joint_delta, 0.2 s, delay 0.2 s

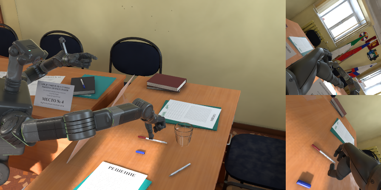R joints -38 133 48 85 -61 39 155, 668 -276 47, 12 -12 -99, 70 71 0, 14, tips 17 26 106, 17 68 108, 6 43 74, -10 40 66, -21 39 59. L joints 85 63 -41 133 80 -20 114, 452 68 332, -14 -97 17, -99 14 -2, 72, tips 15 12 123, 15 -106 124, 6 -43 74, -10 -40 66, -21 -39 60. Torso joints 90. Camera 161 -1347 865, 35 82 -46, 92 -40 -1

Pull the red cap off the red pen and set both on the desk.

R474540472508480437550501t500500500i499500500m500500499l499500500 L500500500500500500500499t500500500i500500500m500500501r500500500l500500500
